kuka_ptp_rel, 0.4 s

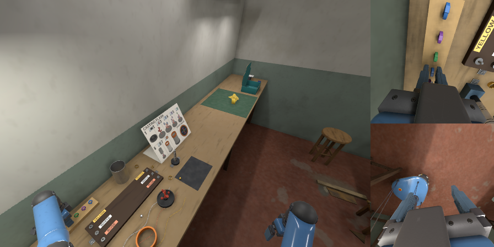R joints 33 -1 111 0 -110 -33, 368 -402 121, 0 0 -100, 0 -100 0, 94. L joints 47 30 53 0 -83 -75, 438 601 43, 0 0 -100, -47 -88 0, 20. Torso joints 830. Base. Camera 118 2 911, 80 1 -60, 2 -100 0

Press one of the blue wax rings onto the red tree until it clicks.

L: PTP_REL {A1 0.02, A2 0.07, A3 -0.21, A4 -0.02, A5 0.09, A6 -0.02}
L: GRIP(0.0)
